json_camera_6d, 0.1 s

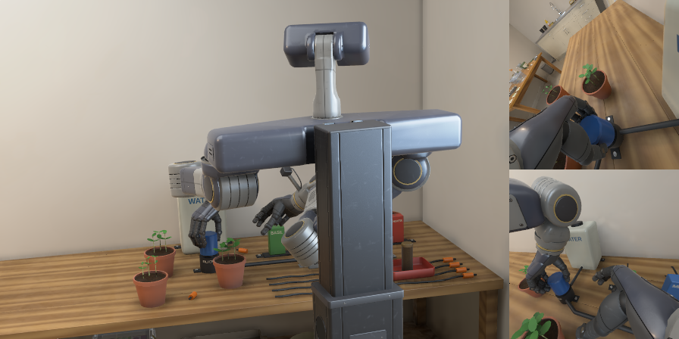R 20 167 2108, -68 74 3, -18 -20 96, 87, tips 15 -4 124, 24 98 125, 6 97 125, -10 40 66, -21 39 60. L -140 212 2148, 13 96 25, 87 -23 43, 47, tips 16 -16 124, 21 -79 125, 4 -79 125, -13 -74 121, -28 -76 109. Base. Camera 754, -5 -98 -21
{"right": {"position": [0.020, 0.167, 2.108], "rotation": [-0.716, -0.644, -0.267, -0.176, -0.204, 0.963], "gripper": 0.087, "thumb": [0.015, -0.004, 0.124], "index": [0.024, 0.098, 0.125], "middle": [0.006, 0.097, 0.125], "ring": [-0.010, 0.040, 0.066], "little": [-0.021, 0.039, 0.060]}, "left": {"position": [-0.140, 0.212, 2.148], "rotation": [-0.471, -0.160, 0.868, 0.873, -0.230, 0.431], "gripper": 0.047, "thumb": [0.016, -0.016, 0.124], "index": [0.021, -0.079, 0.125], "middle": [0.004, -0.079, 0.125], "ring": [-0.013, -0.074, 0.121], "little": [-0.028, -0.076, 0.109]}, "base": [0.000, 0.000, 0.000]}

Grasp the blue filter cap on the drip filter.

{"right": {"position": [0.020, 0.167, 2.108], "rotation": [-0.717, -0.644, -0.268, -0.175, -0.205, 0.963], "gripper": 0.087, "thumb": [0.015, -0.004, 0.124], "index": [0.024, 0.098, 0.125], "middle": [0.006, 0.098, 0.125], "ring": [-0.010, 0.040, 0.066], "little": [-0.022, 0.039, 0.060]}, "left": {"position": [-0.140, 0.211, 2.148], "rotation": [-0.065, -0.209, 0.976, 0.988, -0.151, 0.034], "gripper": 0.032, "thumb": [0.018, -0.057, 0.111], "index": [0.020, -0.053, 0.119], "middle": [0.005, -0.063, 0.122], "ring": [-0.013, -0.072, 0.121], "little": [-0.028, -0.074, 0.109]}, "base": [0.000, 0.000, 0.000]}
